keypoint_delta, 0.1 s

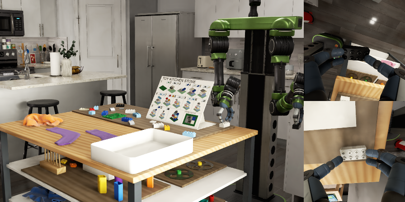R 432 499 2107, -1 100 0, 69 0 72, 50, tips 0 -34 131, 12 33 132, -12 33 132. L 762 455 1871, 0 100 0, -51 0 -86, 44, tips 0 31 129, 12 -30 131, -12 -30 131. Base. Camera 1410, 0 18 98, 100 0 0

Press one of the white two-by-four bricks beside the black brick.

R500506500497500496503500503t500500500i500500499m500500499 L500500500508500512492500487t500490496i500508498m500508498 B500500500
